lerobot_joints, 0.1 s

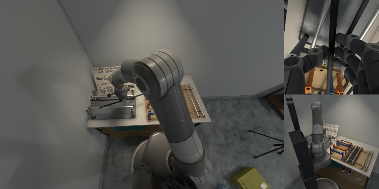R joints -62 35 2 103 -16 46 9, 322 503 201, 5 5 -100, 70 71 7, 7, tips 0 -17 175, 30 14 177, 0 14 178, -30 13 178. Torso joints 776. Base. Head 24 57. Camera 5 186 912, 50 22 -83, 41 -91 0
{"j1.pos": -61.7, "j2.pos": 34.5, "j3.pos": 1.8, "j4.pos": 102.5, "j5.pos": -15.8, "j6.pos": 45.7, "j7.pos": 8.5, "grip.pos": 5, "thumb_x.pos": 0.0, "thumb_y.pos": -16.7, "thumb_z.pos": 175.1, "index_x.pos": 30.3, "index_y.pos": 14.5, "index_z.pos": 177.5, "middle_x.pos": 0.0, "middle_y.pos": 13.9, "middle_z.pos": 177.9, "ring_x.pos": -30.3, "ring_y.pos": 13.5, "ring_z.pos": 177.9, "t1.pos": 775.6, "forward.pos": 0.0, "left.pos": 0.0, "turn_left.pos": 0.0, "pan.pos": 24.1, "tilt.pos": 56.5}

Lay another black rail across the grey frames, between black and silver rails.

{"j1.pos": -67.2, "j2.pos": 38.2, "j3.pos": 0.2, "j4.pos": 95.6, "j5.pos": -15.1, "j6.pos": 51.1, "j7.pos": 18.0, "grip.pos": 0, "thumb_x.pos": 0.0, "thumb_y.pos": -4.4, "thumb_z.pos": 169.9, "index_x.pos": 30.3, "index_y.pos": 8.6, "index_z.pos": 174.9, "middle_x.pos": 0.0, "middle_y.pos": 7.3, "middle_z.pos": 175.1, "ring_x.pos": -30.3, "ring_y.pos": 7.1, "ring_z.pos": 175.2, "t1.pos": 775.5, "forward.pos": 0.0, "left.pos": 0.0, "turn_left.pos": 0.0, "pan.pos": 24.0, "tilt.pos": 56.5}
